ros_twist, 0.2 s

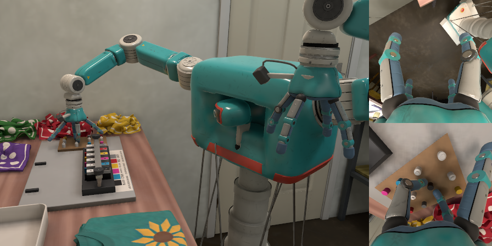R 378 -564 42, 0 1 -100, -19 -98 -1, 20, tips 0 -17 123, 97 0 108, 0 17 123, -96 0 108. L 316 333 301, 1 1 -100, 0 -100 -1, 126, tips 0 73 123, 73 0 123, 0 -73 123, -73 0 123. Base. Camera 817 598 488, -62 -73 -30, -77 64 3

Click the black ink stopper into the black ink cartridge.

right_twist: {linear: {x: 0.002, y: 0.000, z: -0.001}, angular: {x: 0.00, y: 0.00, z: 0.04}}
right_gripper: {position: 0.018}
right_thumb: {thumb_x: 0.000, thumb_y: 0.014, thumb_z: -0.002}
right_index: {index_x: 0.000, index_y: 0.000, index_z: 0.000}
right_middle: {middle_x: 0.000, middle_y: -0.011, middle_z: 0.000}
right_ring: {ring_x: 0.000, ring_y: 0.000, ring_z: 0.000}
left_twist: {linear: {x: 0.000, y: 0.000, z: 0.000}, angular: {x: 0.00, y: 0.00, z: 0.00}}
left_gripper: {position: 0.126}
left_thumb: {thumb_x: 0.000, thumb_y: 0.000, thumb_z: 0.000}
left_index: {index_x: 0.000, index_y: 0.000, index_z: 0.000}
left_middle: {middle_x: 0.000, middle_y: 0.000, middle_z: 0.000}
left_ring: {ring_x: 0.000, ring_y: 0.000, ring_z: 0.000}
cmd_vel: {linear: {x: 0.000, y: 0.000}, angular: {z: 0.00}}
